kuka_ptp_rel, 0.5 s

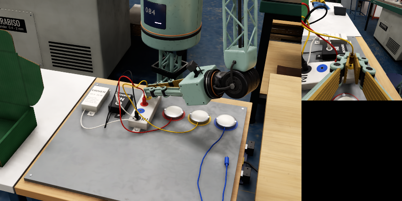R joints -50 69 93 -40 79 167, 571 319 68, 7 -90 -42, -100 -7 1, 11. Torso joints 241. Base. Camera 1480 1013 853, -64 -49 -59, -61 80 -1

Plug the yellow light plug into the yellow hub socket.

PTP_REL {A1 0.03, A2 0.57, A3 -0.41, A4 -0.04, A5 -0.12, A6 0.09}
GRIP(0.0)
